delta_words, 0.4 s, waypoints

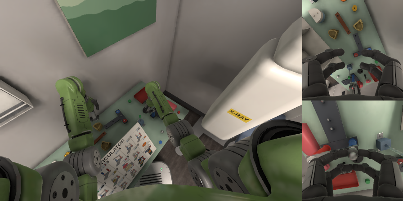R 10 762 440, 0 100 0, -80 0 -60, 18, tips 19 -16 130, 18 18 130, -18 7 126, -18 -7 126. L -339 602 309, 0 100 1, -27 -1 96, 37, tips 18 26 130, 18 -26 131, -18 -26 130, -18 26 130. Base. Head -7 56. Camera 1666, 0 83 56, 100 0 0

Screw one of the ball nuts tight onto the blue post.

R right 14 down 1 away 3 cw 52 close 14t500508496i500486494m500499499r500501499 L right 0 close 1t500499499i500501499m500501500r500500500 B500500500
